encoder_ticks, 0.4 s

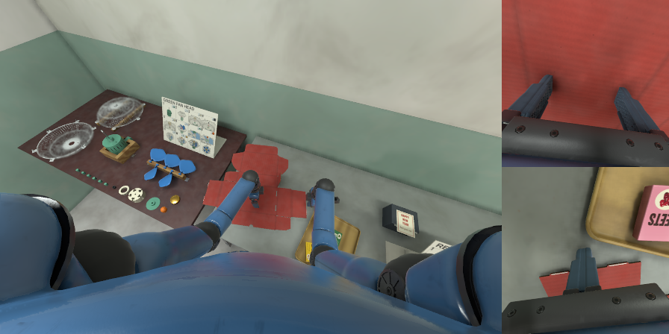R joints 13 5 79 0 -84 -100, 446 -304 12, 0 0 -100, -100 7 0, 0. L joints -25 14 68 9 -78 -70, 466 -8 17, -1 -17 -98, 100 -6 0, 94. Torso joints 777. Base. Camera 96 5 911, 54 4 -84, 7 -100 0
2202,2103,2949,2047,1088,915,0,1759,2206,2816,2156,1161,1254,94,777,0,0,2048

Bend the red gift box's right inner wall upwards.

2185,2103,2953,2047,1084,932,0,1761,2211,2790,2160,1183,1243,94,776,0,0,2048
